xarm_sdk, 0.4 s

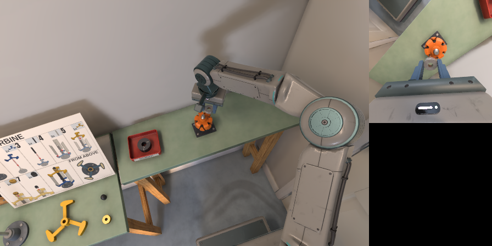R 630 -25 141, 1 0 -100, 59 81 1, 34. Base. Camera 198 123 907, 47 -5 -88, -30 -95 -11
arm.set_servo_cartesian([629.5, -25.2, 141.2, 179.3, 0.5, 144.0])
arm.set_gripper_position(263)
base.move(0.0, 0.0, 0.0)

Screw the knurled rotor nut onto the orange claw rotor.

arm.set_servo_cartesian([625.0, 1.8, 132.0, 179.2, 0.4, 149.9])
arm.set_gripper_position(0)
